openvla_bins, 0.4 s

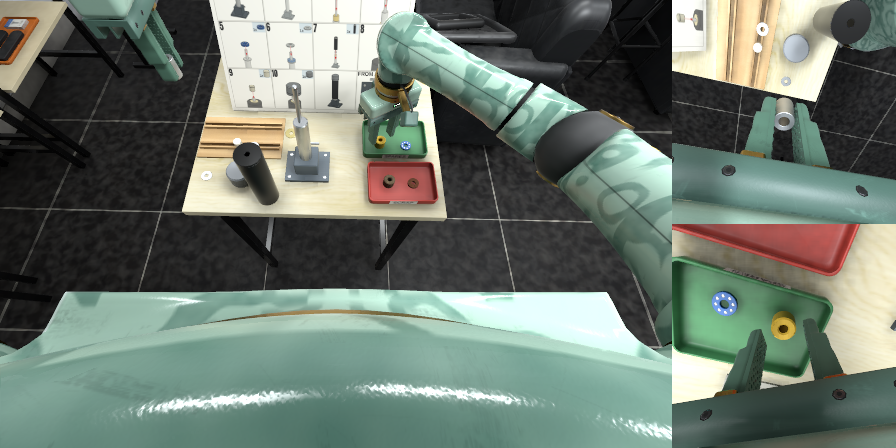R 104 -205 613, 0 37 93, -88 44 -17, 37. L -236 -225 382, -1 36 93, -2 93 -36, 17. Base. Head 0 69. Camera 1321, 0 -36 -93

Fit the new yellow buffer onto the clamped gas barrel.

128 134 141 128 128 128 86 128 128 128 128 128 128 28 128 128 128 128 128
